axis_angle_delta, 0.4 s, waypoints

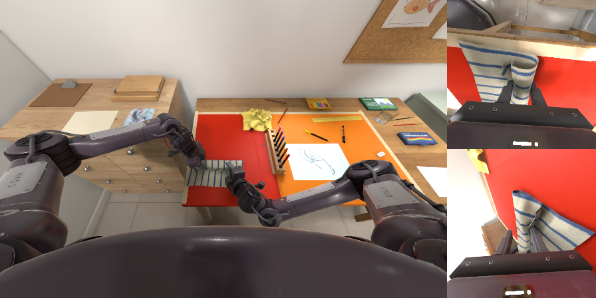R 431 -23 791, 81 31 -50, -52 0 -85, 39. L 467 95 768, 0 -31 -95, 100 1 0, 34. Base. Head 0 56. Camera 126 0 1409, 56 0 -83, 0 -100 0

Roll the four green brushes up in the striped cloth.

right position: -0.1 0.1 1.2; rotation: 0.00 1.00 0.02 13.2; gripper: 6.0
left position: 0.0 0.0 0.0
base: 0.0 0.0 0.0
head: -0.1 0.0
